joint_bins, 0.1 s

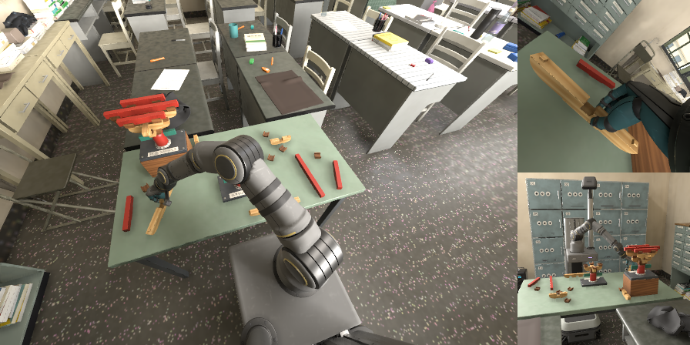R joints -23 54 24 83 3 14 -38, 450 408 85, 1 0 -100, 38 93 0, 15, tips 14 25 105, 18 53 106, 3 52 105. Torso joints 584. Base. Head -17 55. Camera 9 138 766, 55 -17 -82, -30 -96 0

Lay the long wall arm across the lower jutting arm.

128 128 128 128 128 128 128 1 128 128 128 128 128 128 128 128 128 128 128 128 128 128 128
